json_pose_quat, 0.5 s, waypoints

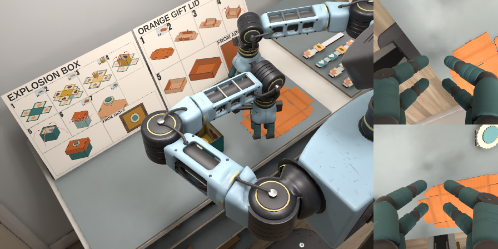R 516 -93 950, 1 1 -100, -21 -98 -1, 21, tips 19 -19 131, 19 18 131, -19 18 131, -19 -19 131. L 341 -4 951, -1 0 -100, 83 -55 -1, 19, tips 19 19 131, 19 -17 130, -19 -17 131, -19 17 130. Base. Camera -110 489 1870, 53 -29 -80, -57 -82 -8
{"right": {"position": [0.516, -0.093, 0.950], "rotation": [0.004, -0.994, 0.107, -0.006], "gripper": 0.021, "thumb": [0.019, -0.019, 0.131], "index": [0.019, 0.018, 0.131], "middle": [-0.019, 0.018, 0.131], "ring": [-0.019, -0.019, 0.131]}, "left": {"position": [0.341, -0.004, 0.951], "rotation": [0.001, -0.881, -0.474, 0.004], "gripper": 0.019, "thumb": [0.019, 0.019, 0.131], "index": [0.019, -0.017, 0.130], "middle": [-0.019, -0.017, 0.131], "ring": [-0.019, 0.017, 0.130]}, "base": [0.000, 0.000, 0.000]}

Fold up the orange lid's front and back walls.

{"right": {"position": [0.518, -0.143, 0.904], "rotation": [-0.001, -0.999, 0.020, -0.025], "gripper": 0.023, "thumb": [0.019, -0.020, 0.132], "index": [0.019, 0.020, 0.131], "middle": [-0.019, 0.020, 0.131], "ring": [-0.019, -0.020, 0.131]}, "left": {"position": [0.314, -0.126, 0.907], "rotation": [-0.004, -0.995, -0.100, 0.024], "gripper": 0.023, "thumb": [0.019, 0.020, 0.131], "index": [0.019, -0.019, 0.131], "middle": [-0.019, -0.020, 0.131], "ring": [-0.019, 0.019, 0.131]}}
